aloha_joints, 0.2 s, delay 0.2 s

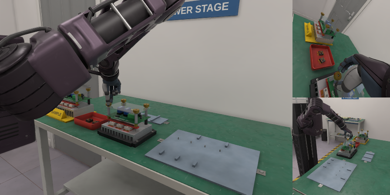R joints 126 19 -125 120 70 -37 75, 442 47 128, -1 0 -100, 78 63 -1, 30, tips 12 18 104, 20 60 105, 5 61 105, -8 34 56, -18 33 50. Torso joints 565. Base. Camera -59 -476 324, 80 55 -24, 57 -82 2
[2.202, 0.339, -2.184, 2.095, 1.218, -0.651, 1.305, 0.37, 0.012, 0.018, 0.104, 0.020, 0.060, 0.105, 0.005, 0.061, 0.105, -0.008, 0.034, 0.056, -0.018, 0.033, 0.050, 0.565, 0.000, 0.000, 0.000]

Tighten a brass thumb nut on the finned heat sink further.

[2.190, 0.337, -2.184, 2.098, 1.196, -0.657, 1.322, 0.29, 0.013, 0.023, 0.105, 0.020, 0.056, 0.105, 0.005, 0.056, 0.105, -0.008, 0.034, 0.056, -0.018, 0.033, 0.049, 0.565, 0.000, 0.000, 0.000]
